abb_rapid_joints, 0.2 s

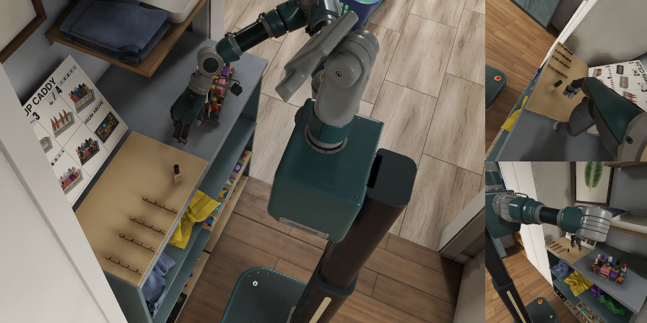R joints 76 71 -104 110 107 -37 -59, 427 -201 136, 6 -1 -100, 19 98 0, 62, tips 15 8 124, 24 85 125, 7 85 125, -10 41 66, -22 39 59. Torso joints 867. Base. Camera 42 571 1321, 15 -52 -84, -93 -36 6
MoveAbsJ [75.6,71.1,-104.5,109.6,107.1,-37.5,-58.9], vmax, fine, tool0;
g_MoveTo 62.2;
Set_thumb [15.0,8.0,124.0];
Set_index [23.7,85.1,125.3];
Set_middle [6.9,85.2,125.5];
Set_ring [-10.2,40.7,65.6];
Set_little [-21.5,39.3,59.5];
Set_torso [866.8];
Set_base [0.0,0.0,0.0];

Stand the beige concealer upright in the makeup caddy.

MoveAbsJ [77.6,65.0,-107.6,112.9,96.2,-33.1,-39.3], vmax, fine, tool0;
g_MoveTo 62.3;
Set_thumb [15.1,8.1,124.0];
Set_index [23.7,85.3,125.3];
Set_middle [6.8,85.4,125.5];
Set_ring [-10.2,40.6,65.3];
Set_little [-20.9,38.7,58.9];
Set_base [0.0,0.2,0.0];
